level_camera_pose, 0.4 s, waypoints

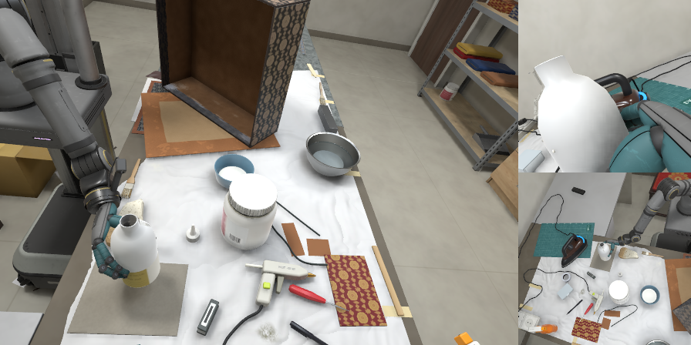R -145 529 287, 87 34 -35, -37 0 -93, 65, tips 13 1 105, 18 79 105, 3 79 105. Camera 651, 11 70 71, 99 -16 0
R464632322587534465463500407065t500500500i500500500m500500500

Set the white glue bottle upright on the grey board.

R461644315587535465463500407050t503542492i499472498m500486499
